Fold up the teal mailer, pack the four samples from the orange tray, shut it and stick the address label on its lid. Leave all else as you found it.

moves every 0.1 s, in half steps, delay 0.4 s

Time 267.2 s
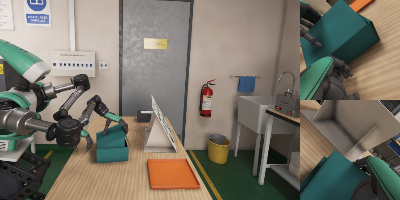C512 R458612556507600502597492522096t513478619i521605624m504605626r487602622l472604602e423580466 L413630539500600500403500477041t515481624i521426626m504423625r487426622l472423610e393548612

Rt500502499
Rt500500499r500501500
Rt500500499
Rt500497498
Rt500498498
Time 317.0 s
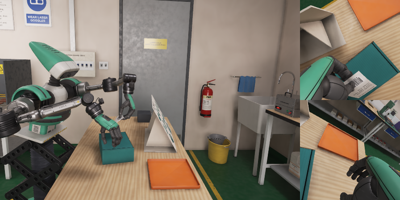C512 R461600490500600501597500476040t515519624i521574625m504574625r487574622l472577609e362570460 L465585548437574477426434489000t516454621i521444624m505445624r487446622l472415610e436553630

hold
hold
hold
hold
hold
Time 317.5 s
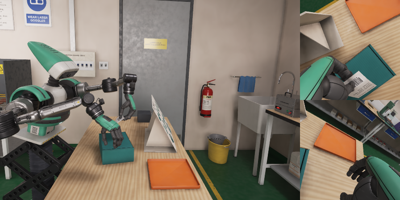C512 R462599487500600500597500477040t515519624i521574625m504574625r487574622l472577609e364570456 L465584546437574476426434488000t516454621i521444624m505445624r487446622l472415610e436553626

R481502535500490502500 L486532498
R462506570499478506500 L473562494
R451508592499472508500 L473570494
R451506592499470508500 L488552500
R451508592499470508500 L502536502
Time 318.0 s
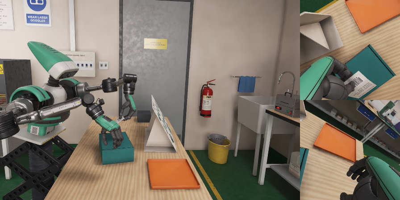C512 R462600487500600500597500477040t515519624i521574625m504574625r487574622l472577609e363570456 L465585545437574476426434488000t516454621i521444624m504445624r487446622l472415610e436553626

R451508592499472510500 L511524505
R452508590501472510500 L517518506
R452506590501472508500 L517518506
R452508590499472508500e536504509 L515520504
R458514587499474508500e542504512 L511520505
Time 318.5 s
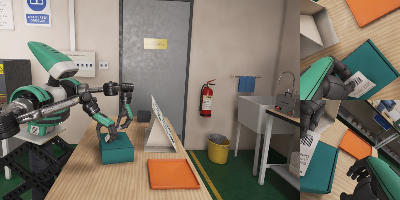C512 R452601507495600499600505499040t515519624i521574625m504574625r487574622l472577609e364571456 L462598544437574476426434488000t516454621i520444624m504445624r487446622l472415610e438560630

R483530567501480506500 L511522505
R506544544501488504500 L511522505
R511534521 L510526503
R505516507 L508526503
R500510500 L507528503e500506502
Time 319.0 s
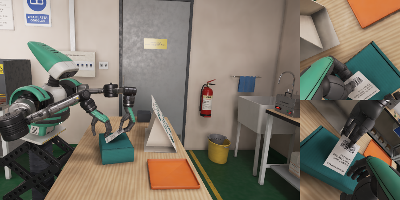C512 R440604529488599496597512522040t515519624i521574625m504574625r487574622l472577609e373572459 L465603545437574476426434488000t516454621i521444624m504445624r487446622l472415610e438563630

R500518500 L504526501
R500524500 L504516501
R502524500
R517516504
R529512508 Lt502482491i500513495m500508496r500501500l499495499
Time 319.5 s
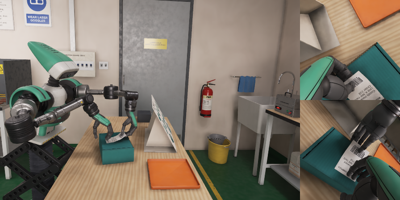C512 R441611535487599496595514527040t515519624i521574625m504574625r487574622l472577609e378575461 L468610546437574476426434488000t516454621i520444624m504445624r487446622l472415610e438565630

R538510511m500501501
R538508511i500508502m500503502
R525506506i500510502m500504502
R512506502i501511502m500505502
Ri501512502m500505502
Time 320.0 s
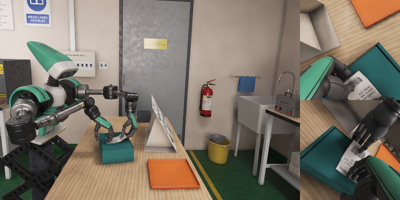C512 R443614536488599496595513528035t515519624i521568624m504572624r487574622l472577609e379577462 L468611546438575476426434488000t516455621i521444624m504446623r487446622l473419610e438565629

Ri501512502m500506502 L500504500498502502500
R502508500500500502500i500512502
hold
Ri500512501m500505501
L500504500500500502500t500490496i499506498m500504498l499498500
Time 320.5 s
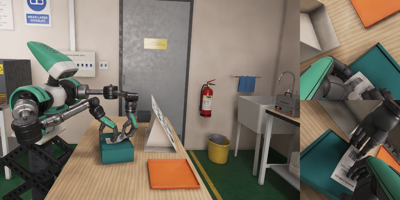C512 R448614538488599496595513528037t515519624i521570625m504572625r487574622l472577609e383578464 L468611546438575476426434488000t516455622i522445624m504446623r487447622l473419610e438565629

L500502498504498501500t499500500i500501500m500501500l500501500
Ri500511501m499504501 L498498498508496501500t500501500i500499500m500499500r500499500l500499500
L495496497510496501500t500501500i500498500m500498500r500498500l500498500
Rm499503501 L498494498510498499500t500502500i500497500r500497500l500496500
Ri501511501 L498496498510498499500t500502500i500497500m500498500r500496500l500495500
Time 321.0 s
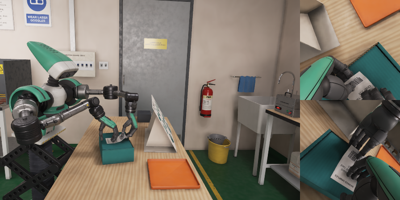C512 R448614538488599497595513528040t515519624i521573625m504575626r487574622l472577609e383578464 L468611546437574477426434488000t516455622i522444624m504446623r487447622l473419610e438565629

L504494501508498499500t500506500i500494500m500496500r500494500l501498500
L517492504505498495500t499514501i500486500m500488500r500488500l501494498
Rm500502500 L527492506505498491500t499516502i500483501m501485500r499484501l501494498
L531492508503500492500t499514502i499488501m501489501r500488500l500494498
Rm500501500 L523494507503500493500i499498501m500496501r500496499l500497499
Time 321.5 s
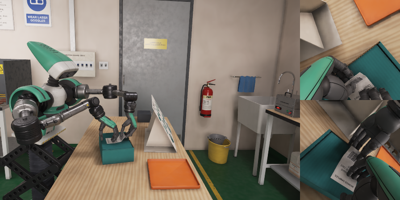C512 R448614538488599497595512528041t515519624i521574626m504575626r487574622l472577609e383578464 L467610546438577481426436481001t516458622i522442624m504442624r488444622l472414610e437564625

Ri500510500 L513496504501500496500r500499499l499498499
Rm500499500 Lt500502500i500503500l499500500
Lm500501500l500501500
Ri500508500m501499500 Ll500501500
Ri500508501 Ll499499500
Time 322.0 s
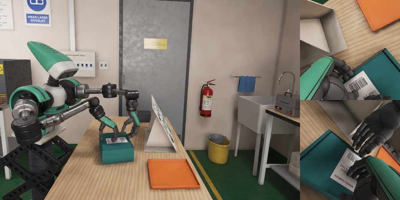C512 R449614538488599497595512528041t515519624i521575626m504576625r487574622l472577609e383578464 L473609548443580483423441478034t515476624i521426625m504427625r487429622l473408608e437562623

Ri500507501m501498501 Ll499500500
L504502499l500503500
Ll500502500
Ri500506501m500499500 Ll500502499
L502502498l500504499
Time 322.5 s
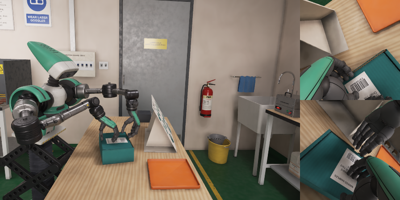C512 R449614538488599497595512528042t515519624i521576625m504575625r487574622l472577609e383578464 L473608548444581484422441477034t515477624i521429625m504429625r487428621l473413610e437561623

Ri500505501 Ll500503500
Rm499499500 Ll500505500
Rm499500500 L502498502500502498500t500503500i500497500m500497500r500497500l500502500
Ri501504501 L507480503502506488500l500503500
R502510498 L511460506506512475500i500498500l500502500
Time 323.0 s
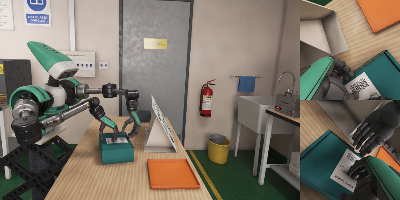C512 R449614538488599497595512528041t515519624i521576626m505574626r487574622l472577609e383578464 L473609548444581484422441477034t515477624i521429625m504429625r487428621l472416609e437561623

R514510502 L503450520507516467500l500503500
R531510508i500504500 L488454540507516467500e501456564
R542510512 L471462567504516469500
R546510513 L458466585502516471500
R546508511i500508501m501502500 L451470596502518473500
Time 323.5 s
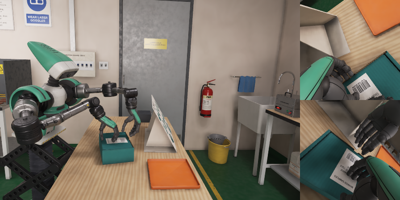C512 R449614538488599497595512528040t515519624i521575626m504574626r487574622l472577609e383578464 L474606548448584486419446479038t515480624i521426625m504426625r487426621l472420609e437559624

R544508512 L447470597502518475500
R544508512i500509501 L447470595502516475500
R540508512e529496522 L447470595502516475500e457486609
R524506523 L449470596502516473500e447490609
R503506532i500509501m499500500 L453474592502516475500e442498601
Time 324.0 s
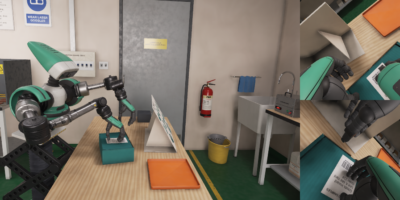C512 R458614540487599497595513528038t515519624i521572625m504573625r487574622l472577609e390579468 L468596565475597496404475491039t515480624i521426625m504426625r487425621l472423609e436551648

R490506542 L468482559502510486500
R483506539 L487494524
R470508518i501503500 L500500502
R453508497i501500500 L504502497502500502500
R439508485i501497500
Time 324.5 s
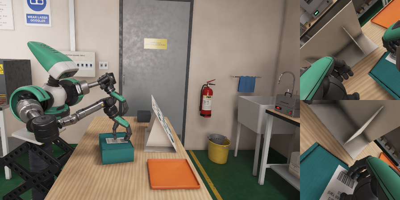C512 R465614545487599497595513527041t515519624i521576625m504574625r487574622l472577609e397578473 L456589589498600499400498505039t515480624i521426625m504426625r487425621l472423609e424548676

R435508483i500492500
R435510481i500490500
R437510481i500488500
R437510481i500488500
R438504479i500487499
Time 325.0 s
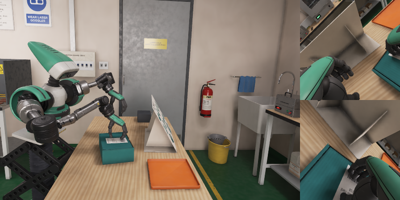C512 R457614548489599497595512527046t515519624i521585626m504574625r487574622l472577609e395579472 L454588592500600500400500507039t515480624i521426625m504426625r487425621l472423609e422549679

R458472474499496504500i500489499
R484438462498494502500i500490499
R515426437500490498500i500499500e458464476
R530442415501486496500i500505500e441470472
R538456401503482493500e433478473
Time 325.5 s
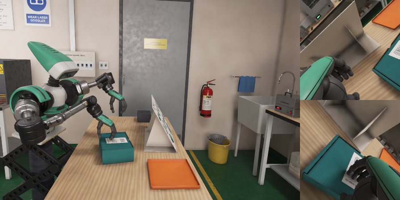C512 R443614544489599497595511527041t515519624i521577626m504574625r487574622l472577609e385578465 L454588592500600500400500507039t515480624i521426625m504426625r487425621l472423609e422549679

R540460397505482493500i500504500
R542460397505482491500
R542462399503484492500
R540462399503484492500
R537464406503484493500i500501500
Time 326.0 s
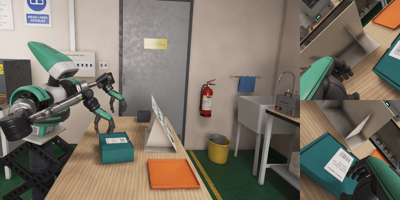C512 R445600528492600497593509537039t515519624i521572625m504574625r487574622l472577609e373572459 L454588592500600500400500507039t515480624i521426625m504426625r487425621l472423609e422548679

R523476438503488495500
hold
R502498498498500498500
hold
hold
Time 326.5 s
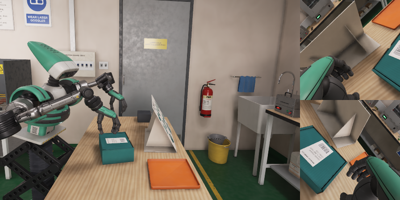C512 R456590502499600500587501550040t515519624i521573625m504574625r487574622l472577609e365570456 L454588592500600500400500506039t515480624i521426625m504426625r487425621l472423609e422548679

hold
hold
hold
L498498502
hold
